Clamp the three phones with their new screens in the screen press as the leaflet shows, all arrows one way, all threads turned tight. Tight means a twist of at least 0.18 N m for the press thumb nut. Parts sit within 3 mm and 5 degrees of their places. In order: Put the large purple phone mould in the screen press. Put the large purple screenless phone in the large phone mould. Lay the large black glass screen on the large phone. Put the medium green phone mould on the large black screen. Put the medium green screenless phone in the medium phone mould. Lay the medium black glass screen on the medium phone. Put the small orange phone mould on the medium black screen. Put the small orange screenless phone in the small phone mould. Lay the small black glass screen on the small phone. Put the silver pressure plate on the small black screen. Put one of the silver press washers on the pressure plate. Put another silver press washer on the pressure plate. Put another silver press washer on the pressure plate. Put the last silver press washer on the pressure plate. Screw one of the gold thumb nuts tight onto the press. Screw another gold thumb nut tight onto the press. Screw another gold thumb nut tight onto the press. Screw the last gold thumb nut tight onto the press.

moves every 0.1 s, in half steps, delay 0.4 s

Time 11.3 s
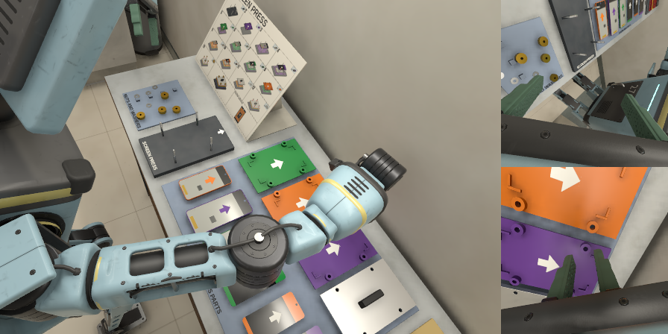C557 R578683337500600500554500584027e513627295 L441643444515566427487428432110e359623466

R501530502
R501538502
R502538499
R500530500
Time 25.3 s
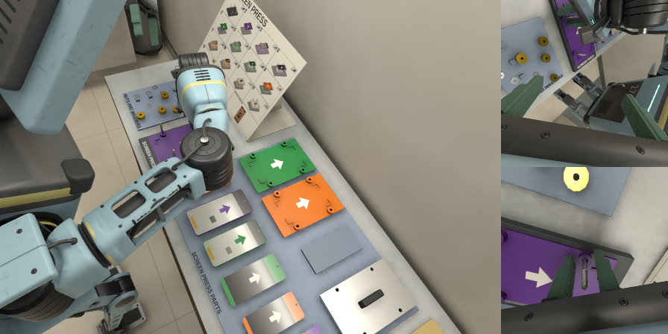C557 R477692415500600500554500584028e490629340 L441643444515566427487428432110e359623466

R505446488500510500500
R506458479500518500540
R508476469500526500540
R512488463500530500540
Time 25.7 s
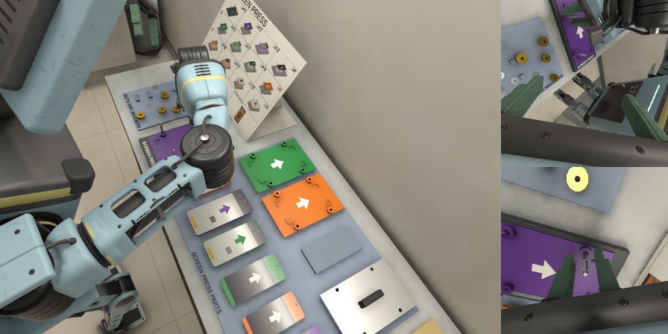C557 R477684414500600500555500583028e491624339 L441643444516566427487428432110e359623466

R514498458500534500538
R514502456500538500500
R513504454500538500500
R513504454500538500500
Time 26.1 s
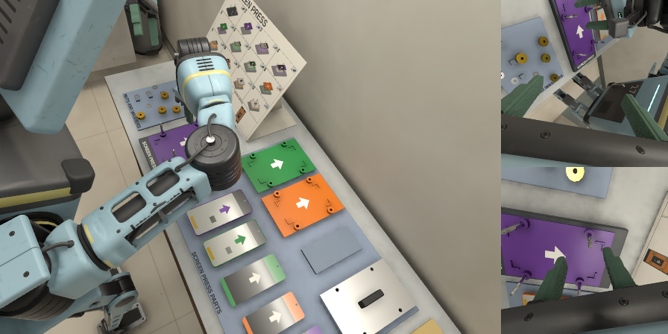C557 R478678409501600500567499575058e494621335 L441643444516566427487428432110e359623466

R513504454500538500500
R514504456500538500500e523490456
R516504454500538500500e521492457
R514504456498536501500e520492456
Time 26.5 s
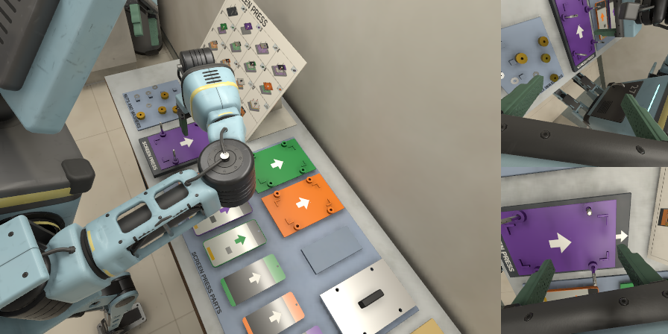C557 R481678400501600501584499554088e500620326 L441643444516566427487428432110e359623466

R513506454498536501500
R513504454500538500500
R513504454500538500500
R514504456500538500500
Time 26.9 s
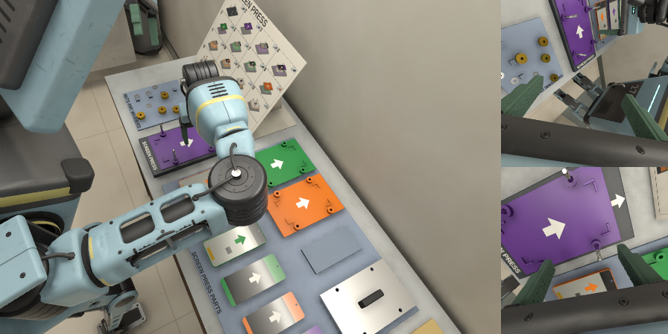C557 R485679389501600501597499525088e506618315 L441643444516566427487428432110e359622466

R514504456500538500500
R514504456500538500500
R514504453500538500500
R514504453500538500500
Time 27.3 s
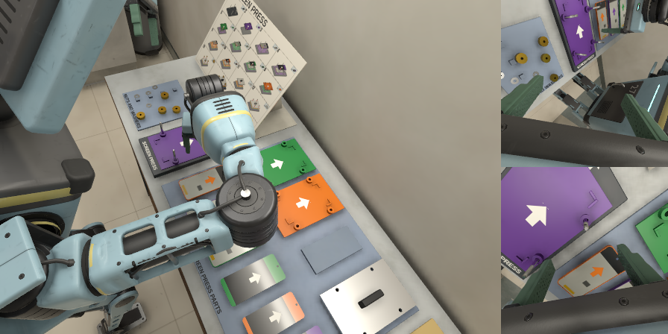C557 R487680379501600501600499496088e510617305 L441643444516566427487428432110e359623466

R513504454500538500500
R513504454498536501500
R513504454498536501500
R514504456500538500500
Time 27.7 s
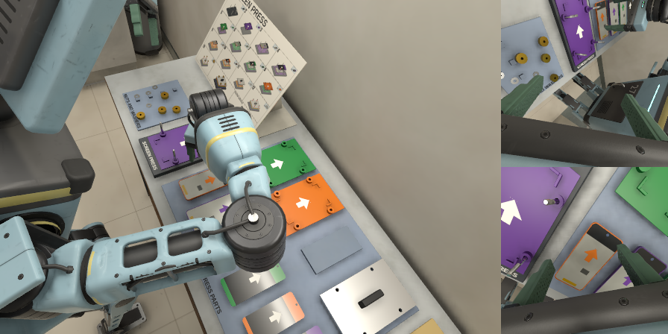C557 R491681369501600501595499468088e512617295 L441643444516566427487428432110e359623466

R514504456500538500500e503498452
R513504454500538500500e499496453
R513504454500538500500e499496450
R514506456500538500500
